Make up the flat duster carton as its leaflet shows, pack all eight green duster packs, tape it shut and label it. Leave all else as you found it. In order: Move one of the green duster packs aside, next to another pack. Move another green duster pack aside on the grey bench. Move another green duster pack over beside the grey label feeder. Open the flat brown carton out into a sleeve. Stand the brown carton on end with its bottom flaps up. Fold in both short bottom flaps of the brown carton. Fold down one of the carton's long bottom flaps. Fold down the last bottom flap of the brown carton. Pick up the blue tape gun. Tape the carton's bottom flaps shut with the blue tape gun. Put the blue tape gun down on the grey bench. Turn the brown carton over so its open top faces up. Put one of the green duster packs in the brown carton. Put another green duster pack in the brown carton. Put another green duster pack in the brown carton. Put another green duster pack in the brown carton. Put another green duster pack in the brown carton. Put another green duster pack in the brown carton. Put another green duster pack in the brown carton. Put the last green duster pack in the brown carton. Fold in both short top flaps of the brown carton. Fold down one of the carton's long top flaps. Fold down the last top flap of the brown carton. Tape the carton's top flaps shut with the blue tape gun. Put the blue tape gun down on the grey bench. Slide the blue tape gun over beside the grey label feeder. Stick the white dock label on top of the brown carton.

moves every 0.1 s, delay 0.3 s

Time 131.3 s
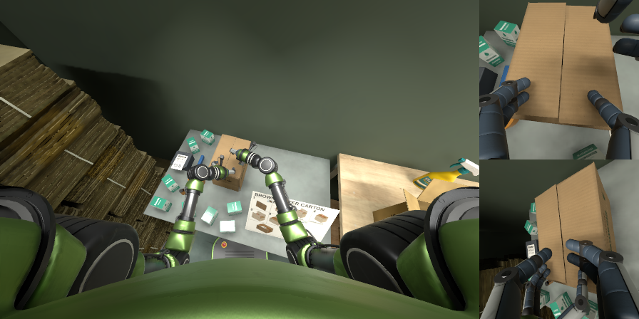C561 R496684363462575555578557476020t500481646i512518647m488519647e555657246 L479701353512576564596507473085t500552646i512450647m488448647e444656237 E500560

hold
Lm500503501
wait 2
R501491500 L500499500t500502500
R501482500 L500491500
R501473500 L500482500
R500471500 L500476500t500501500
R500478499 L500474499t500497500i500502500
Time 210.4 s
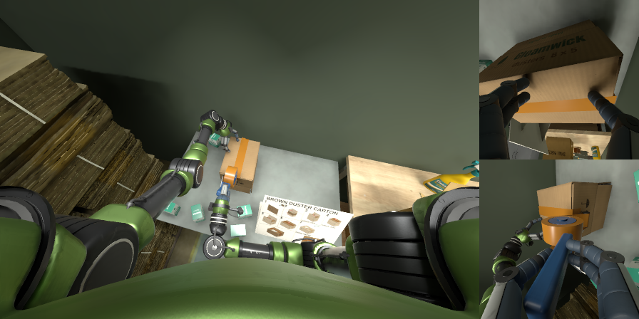C561 R485670309508557582491582444017t500484644i512519646m488518646e565656243 L490701391529591471557508582085t500552646i512449647m488449647e453630310 E500560

R494482476493500499500 L487469500497509498500t500500499
R497471486492500501500 L472468502496515496500
R499463496491500502500 L456474506496513495500
R500458502490500502500 L445484509497505496500
R501456505490500502500 L440498511499491500500
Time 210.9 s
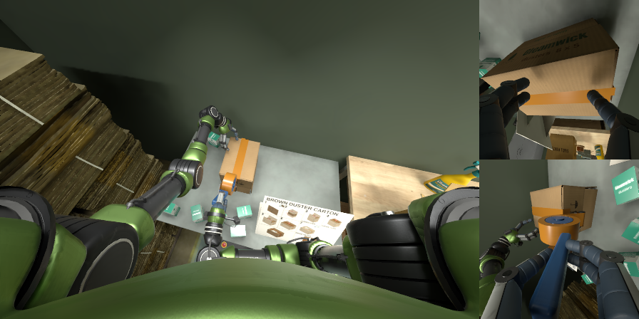C561 R482668298510564577492577437016t500485644i512518646m488518646e561656243 L487694389526590466561512578084t500551646i512449647m488449647e453631308 E500560

R501458505490500503500 L440509510501480503500
R501478504488502510500 L448515508503474505500
R500501503485505518500 L459515505503473505500
R500518503483508525500t500521489i500478491m500484495 L475511502503481504500
R500524503481511529500 L488506501502489502500
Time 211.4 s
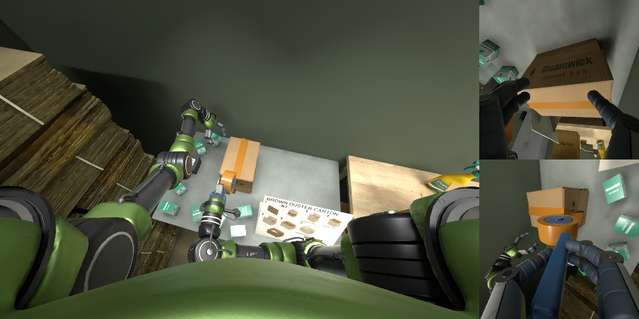C561 R482654298508574567490567427016t500485644i512518646m488518646e556657243 L469690393529589464561512578085t500551645i512449647m488449647e444625313 E500560

R500522503481513532500
R499519503482515532500
R499514503483517532500
R499510504484519531500
R500506505485522531500
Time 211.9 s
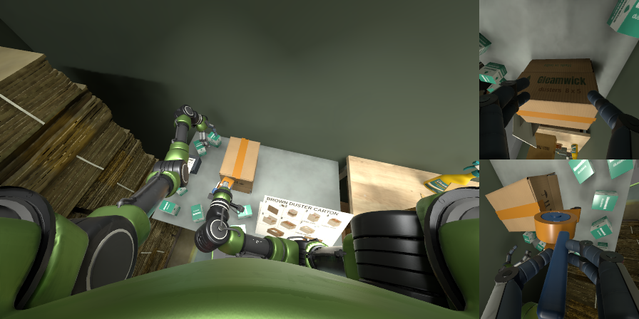C561 R481660300485588546461537416015t500485644i512518646m488518647e557657243 L458695396533591474540512591085t500551645i512449647m488449647e440631308 E500560

R501503507487522528500t500519491i500477491m500483494
R501500505491517521500
R501499503
R501498501498504505500t500518492i500477490m500482493
hold
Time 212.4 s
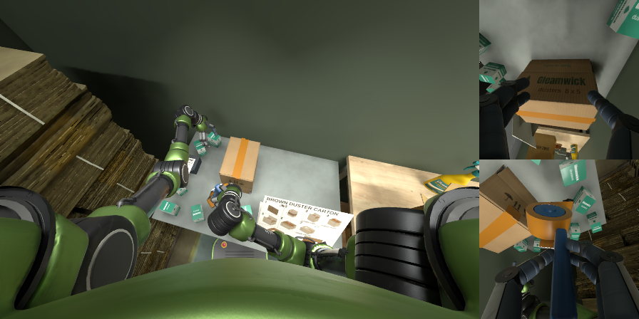C561 R480664302461585535434501425014t500487643i512518646m488518647e561656241 L458695395533591474540512591085t500551645i512449647m488449647e440631308 E500560

hold
hold
hold
hold
R500499497t500517493m500482492
R500499496500500501500
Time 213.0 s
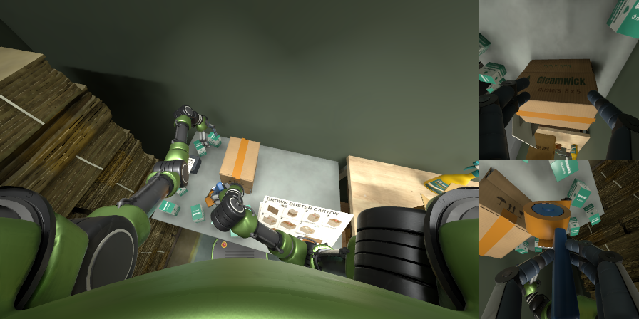C561 R480664303456583534428490431014t500487643i512517647m488518648e562656240 L458695395533591474540512591085t500551645i512449647m488449647e440631308 E500560

hold
hold
hold
hold
hold
R501498500500501501500
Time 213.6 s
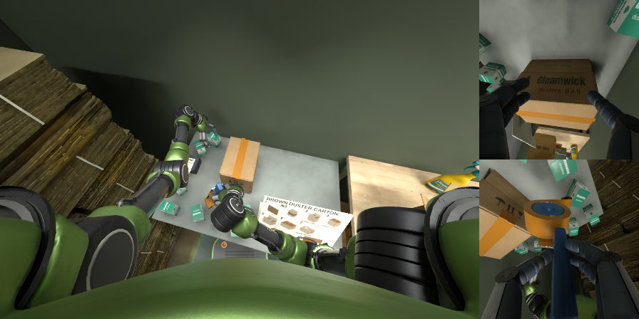C561 R480664303455583534428489431014t500486643i512517647m488517648e562656240 L458695395533591474540512591085t500551645i512449647m488449647e440631308 E500560

R502497504497508508500
R504496509493516517500
R506495514491523523500t500517493m500481492
R509494517490527525500
R511493520491530525500
R513492522491531525500
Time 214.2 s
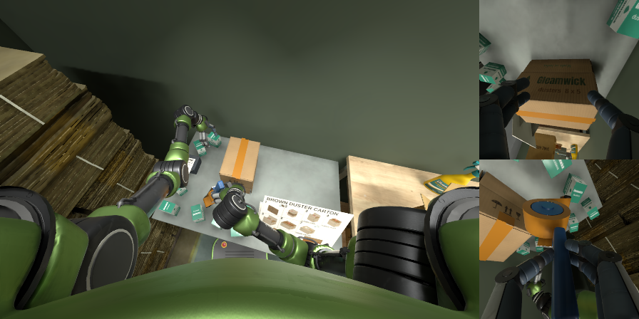C561 R480663305450580535424479439014t500486643i512517646m488517648e562656240 L458695395533591474540512591085t500551645i512449647m488449647e440631308 E500560

R516492524492532524500
R518491525493533523500
R521492526493533523500
R524492527494534522500m500481491
R527493528494534521500
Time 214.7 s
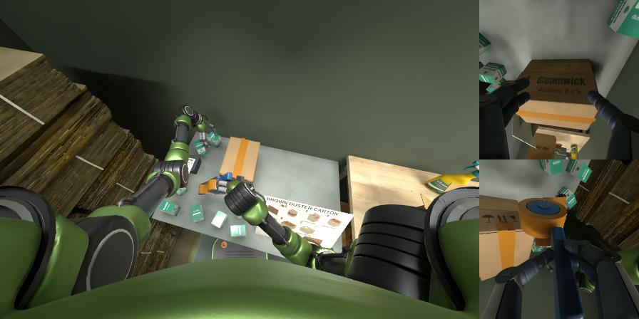C561 R484661314443566548419447476013t500486643i512516646m488517648e563656238 L458695395533591474540512591085t500551645i512449647m488449647e440631308 E500560

R530493528494535520500
R532495528495536520500t500516494m500480490
R535496527496536519500
R537497526496537518500
R540498525496537518500
